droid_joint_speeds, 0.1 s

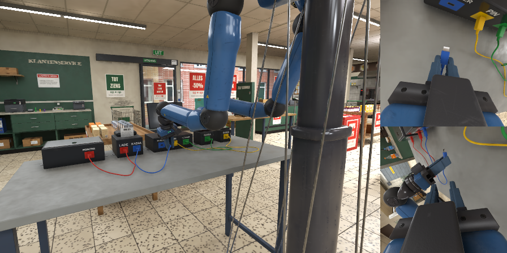R joints -20 13 88 51 -80 20, 487 118 155, -1 82 -57, 1 -57 -82, 28. L joints 12 1 98 19 -82 -8, 513 233 59, 34 -25 -91, 1 -96 27, 16. Torso joints 803. Base. Camera -466 649 320, 87 -48 -15, -49 -87 -1

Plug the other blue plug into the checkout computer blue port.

[0.00, 0.00, 0.00, 0.00, 0.00, 0.00, 0.70, -0.37, 0.27, -0.33, -0.70, 0.19, 0.22, 1.00, 0.000, 0.000, 0.000, 0.00]
